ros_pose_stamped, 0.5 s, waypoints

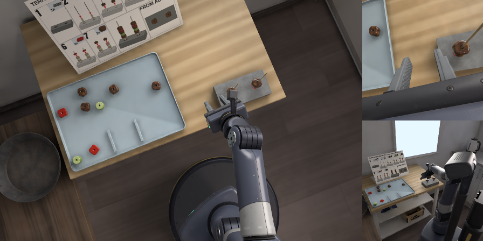R 423 -221 948, 59 -18 -79, -29 -96 0, 40. Base. Camera 360 -41 1869, 10 -7 -99, -66 -75 -1
pose: {position: {x: 0.4235, y: -0.2211, z: 0.9482}, orientation: {x: 0.935, y: -0.140, z: 0.322, w: 0.050}}
gripper: {position: 0.0401}
base: {forward: 0.0000, left: 0.0000, turn_left: 0.000}

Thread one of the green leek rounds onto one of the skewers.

pose: {position: {x: 0.5522, y: -0.0779, z: 0.9311}, orientation: {x: 0.945, y: 0.027, z: 0.326, w: -0.007}}
base: {forward: 0.0000, left: 0.0001, turn_left: 0.000}
